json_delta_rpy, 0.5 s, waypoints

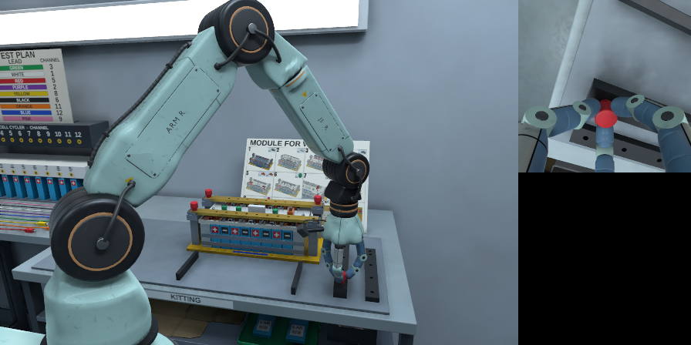R 318 -344 59, 0 1 -100, 99 -14 -1, 15, tips 0 -13 146, 13 8 146, -15 9 146. Base. Camera -453 -362 526, 93 24 -28, 25 -97 -3

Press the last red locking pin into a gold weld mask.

{"arm": {"position": {"x": 34.3, "y": 17.8, "z": 72.9}, "rotation": {"roll": 0.0, "pitch": -0.1, "yaw": 0.0}, "grip": 0.09, "thumb": {"thumb_x": 0.0, "thumb_y": 24.5, "thumb_z": -15.2}, "index": {"index_x": -28.9, "index_y": -16.8, "index_z": -22.2}, "middle": {"middle_x": 28.4, "middle_y": -16.8, "middle_z": -21.5}}}
